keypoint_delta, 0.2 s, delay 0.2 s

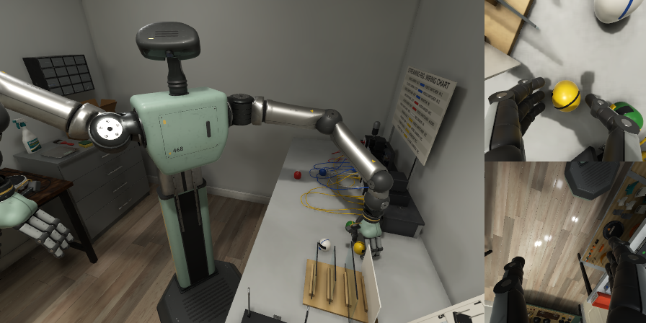R -503 417 383, 0 100 0, 99 0 12, 126, tips 0 -75 145, 23 74 147, 0 74 147, -23 74 147. L 458 733 657, 0 100 2, -20 -2 98, 64, tips 0 41 145, 23 -40 147, 0 -40 147, -23 -40 147. Base. Camera 764, -1 46 89, 100 2 0

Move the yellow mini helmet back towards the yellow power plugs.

R500500500i500500500m500500500r500500500 L499503500502500496500499505t500496500i500503500m500503500r500504500 B500500500
